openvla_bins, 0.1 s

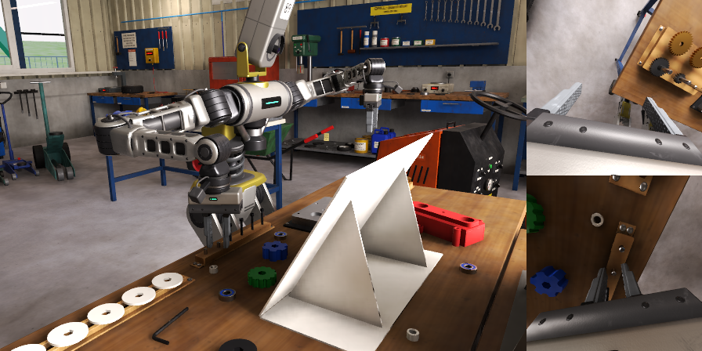R -101 147 966, 2 97 25, -99 0 10, 26. L 390 -175 1563, 2 97 24, -37 23 -90, 110. Base. Camera 412, -2 -97 -25

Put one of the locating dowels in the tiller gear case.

128 127 128 128 128 128 1 128 128 128 128 128 128 255 128 128 128
